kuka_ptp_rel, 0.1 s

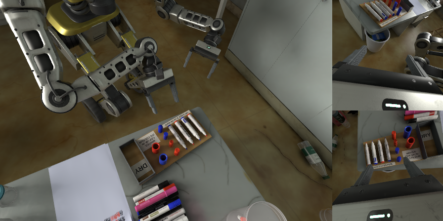R joints 41 20 -77 114 7 -102 -93, 412 -47 134, 60 -12 -79, -20 -98 0, 85. L joints -9 23 12 101 77 -87 112, 358 219 86, 21 -78 -59, -92 -37 16, 110. Torso joints 135. Base. Camera 650 -323 670, -35 41 -85, 71 70 4

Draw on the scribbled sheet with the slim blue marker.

R: PTP_REL {A1 0.33, A2 0.20, A3 0.29, A4 -3.09, A5 0.36, A6 3.11, A7 -0.73}
R: GRIP(68.1)
